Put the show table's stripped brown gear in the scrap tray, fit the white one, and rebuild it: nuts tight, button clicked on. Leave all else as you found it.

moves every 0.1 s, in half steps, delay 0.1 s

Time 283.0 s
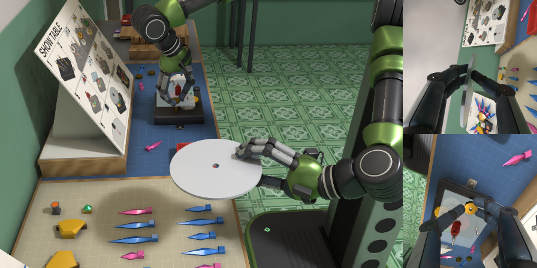C534 R484642499500600500417500445015t500483645i512515646m488516647e540550524 L521617400409483536484598507000t500509644i512493646m488494646e598563448

R502494502500422500500t500497500i500502499m500503499
R502494502500392500500t500497499i500502499m500503499
R502496502502372500500
R502498502502360500500t500499500
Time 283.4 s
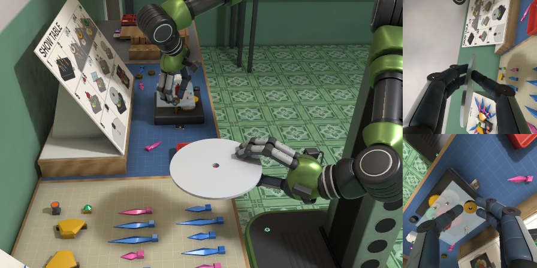C534 R484641499500600499450499413022t500479644i512518646m488519646e543552524 L521617400409483536484598507000t500509644i512493646m488494646e598563448

R502498502502356500500i500503501m500502501
R501498504502356500500t500499501i500503501
R501498504500356502500i500503501
R502498502500356502500m500501500
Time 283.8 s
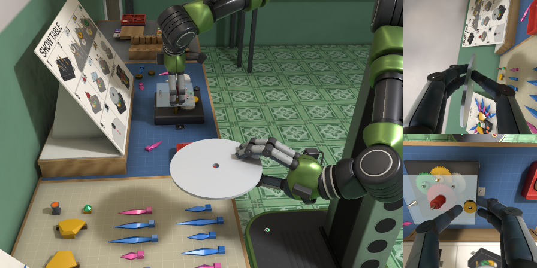C534 R483641499501600500529499404026t500478645i512520646m488521647e555557527 L521617400409483536484598507000t500509644i512493646m488494646e598563448

R502500500500354502500
R500500500500354502500i500501500
R500502500499356504500
R500502500497368503500
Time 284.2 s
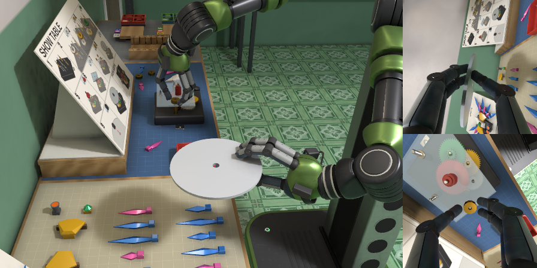C534 R483641499502600501591498458027t500477645i512521647m488522647e567562535 L522617400409483537484598507000t500509644i512493646m488494646e598563448

R500502500497382503500t500503500i500495500m500495500
R498500500497412503500t500504500
R498498500497442503500t500504500i500495500m500495500
R500498500497478503500t500504500i500495500m500494500
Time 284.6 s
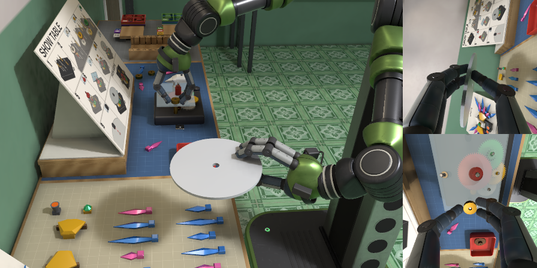C534 R483642498501600501598499520021t500480645i512518647m488518647e573563541 L521617400409483537484598507000t500509644i512493646m488494646e598563448

R502500502498510502500t500499500i500495500m500499500
R503500503498548500500t500503499i500497499m500496499
R503500503500580500500t500512495i500491496m500490496
R502500500500610500500t500518493i500489495m500487495
